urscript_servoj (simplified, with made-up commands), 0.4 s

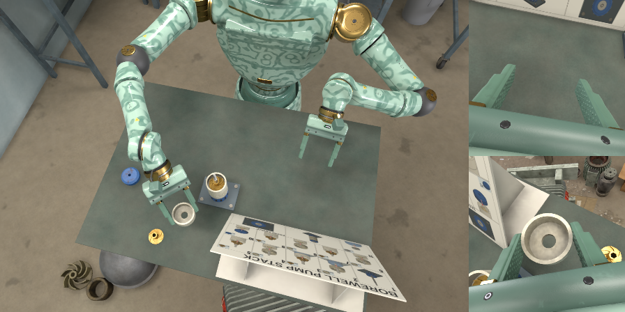R joints 110 25 -89 59 -94 58 -27, 770 -108 979, 52 50 -69, 68 -73 -1, 59. L joints 67 56 -48 143 79 -114 -79, 509 219 928, 71 -6 -70, -8 -100 1, 78. Torso joints 198. Base. Camera 926 101 1821, -38 -12 -92, -24 97 -3
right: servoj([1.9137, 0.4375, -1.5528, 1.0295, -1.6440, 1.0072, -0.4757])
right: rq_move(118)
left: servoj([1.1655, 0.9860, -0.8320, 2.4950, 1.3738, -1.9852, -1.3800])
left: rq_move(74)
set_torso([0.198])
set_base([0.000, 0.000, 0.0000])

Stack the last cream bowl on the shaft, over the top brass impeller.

right: servoj([2.0978, 0.5203, -1.6721, 1.3645, -1.8375, 1.0215, 0.0379])
right: rq_move(141)
left: servoj([1.1640, 0.9856, -0.8327, 2.4948, 1.3722, -1.9855, -1.3797])
set_base([0.000, 0.000, -0.0001])
